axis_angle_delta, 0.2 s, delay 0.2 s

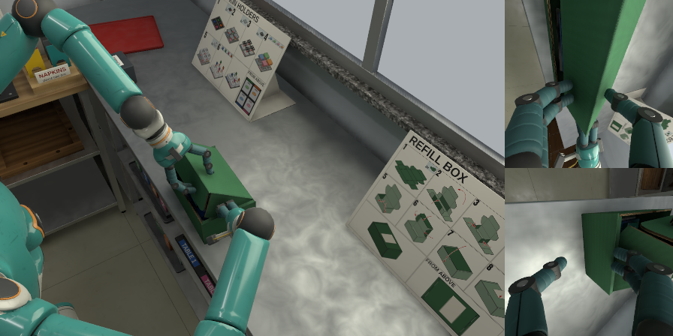R 560 -149 73, 9 60 -80, 3 80 60, 67, tips 0 -42 146, 12 43 146, -12 41 146. L 543 -22 150, 40 -25 -88, 91 4 41, 45, tips 0 32 146, 12 -31 147, -12 -30 147. Base. Camera 262 -719 948, 37 59 -72, 85 -53 0

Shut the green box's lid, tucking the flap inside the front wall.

right position: -0.3 -1.0 0.9; rotation: -0.97 -0.23 -0.02 1.3; gripper: 6.4; thumb: 0.0 0.0 -0.1; index: 0.0 -0.4 0.0; middle: 0.0 -0.1 0.1
left position: -2.0 -0.4 -3.3; rotation: 0.53 -0.39 0.75 3.3; gripper: 5.4; thumb: 0.0 0.4 0.0; index: 0.0 -0.4 0.0; middle: 0.0 -0.5 0.0
base: 0.0 0.0 0.0
